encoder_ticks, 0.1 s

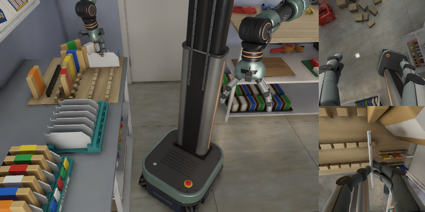R joints -53 58 101 54 -52 151, 112 -473 125, -17 5 -98, -77 -63 11, 0, tips 0 -8 145, 12 7 147, -12 8 146. L joints -49 17 136 0 -79 116, 202 308 222, 16 16 -97, 21 -97 -12, 126, tips 0 75 145, 12 -74 147, -12 -74 147. Torso joints 935. Base. Camera 881 442 741, -62 -44 -65, -58 82 0
1439,2709,3198,2658,1451,3767,0,0,-8,145,12,7,147,-12,8,146,1492,2247,3599,2053,1144,3364,126,0,75,145,12,-74,147,-12,-74,147,935,0,0,2048

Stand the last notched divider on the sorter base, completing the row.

1423,2759,3279,2649,1428,3859,0,0,4,139,12,-3,142,-12,-2,142,1491,2249,3599,2054,1145,3366,126,0,75,145,12,-74,147,-12,-74,147,934,0,0,2048
